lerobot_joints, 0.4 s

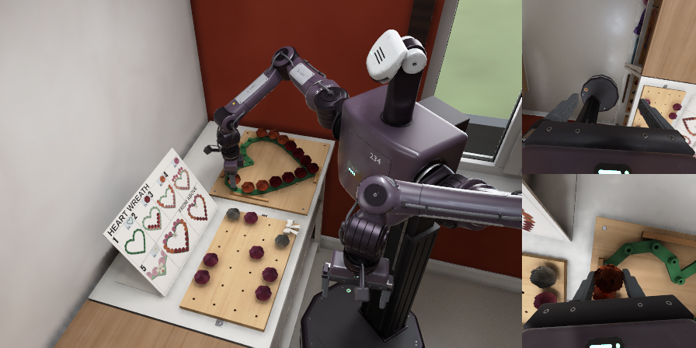R joints 76 100 -107 101 -60 -3 -58, 284 -534 57, -1 0 -100, -54 -84 0, 49. L joints 165 50 -141 125 -78 42 -165, 371 256 385, 0 0 -100, 72 -70 0, 110. Torso joints 803. Base. Camera 768 614 1213, -34 -65 -67, -87 50 -4
{"right_j1.pos": 76.1, "right_j2.pos": 99.9, "right_j3.pos": -106.8, "right_j4.pos": 100.7, "right_j5.pos": -59.7, "right_j6.pos": -3.0, "right_j7.pos": -57.5, "right_grip.pos": 44, "left_j1.pos": 165.2, "left_j2.pos": 49.6, "left_j3.pos": -140.8, "left_j4.pos": 125.4, "left_j5.pos": -78.5, "left_j6.pos": 41.7, "left_j7.pos": -165.0, "left_grip.pos": 100, "t1.pos": 802.6, "forward.pos": 0.0, "left.pos": 0.0, "turn_left.pos": 0.0}

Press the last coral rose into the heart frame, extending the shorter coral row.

{"right_j1.pos": 73.5, "right_j2.pos": 97.0, "right_j3.pos": -109.7, "right_j4.pos": 98.2, "right_j5.pos": -54.0, "right_j6.pos": -2.8, "right_j7.pos": -57.3, "right_grip.pos": 31, "left_j1.pos": 165.2, "left_j2.pos": 49.6, "left_j3.pos": -140.8, "left_j4.pos": 125.4, "left_j5.pos": -78.5, "left_j6.pos": 41.7, "left_j7.pos": -165.0, "left_grip.pos": 100, "t1.pos": 802.6, "forward.pos": 0.0, "left.pos": -0.1, "turn_left.pos": 0.0}
